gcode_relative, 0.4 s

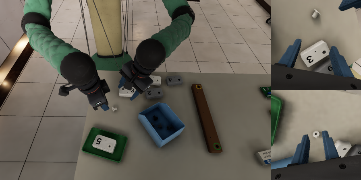R 966 -1 64, -6 20 -98, -96 -28 0, 26. L 920 89 68, -8 -33 -94, -74 -61 27, 58. Camera 1284 54 569, -59 11 -80, 13 99 4

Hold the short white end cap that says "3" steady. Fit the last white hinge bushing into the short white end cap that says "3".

T1 G91 G1 X-0.1 Y12.8 Z-8.0 A0.0 B-0.5 C-0.6 S26.0
T2 G91 G1 X-18.8 Y26.4 Z-9.5 A-8.5 B-13.4 C-26.9 S57.8
